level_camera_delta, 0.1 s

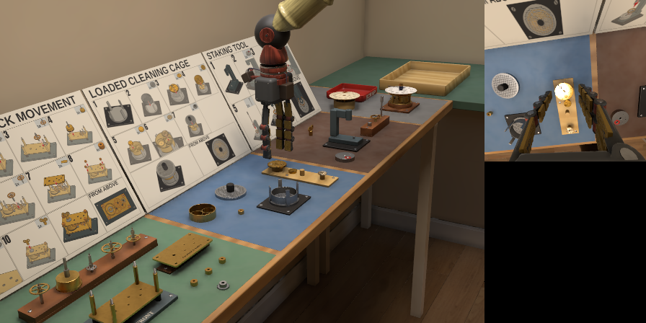R 58 494 1352, 0 100 0, 62 0 78, 60. Base. Camera 562, -2 37 93, 100 5 0

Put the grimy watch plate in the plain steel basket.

R499501500500500500500
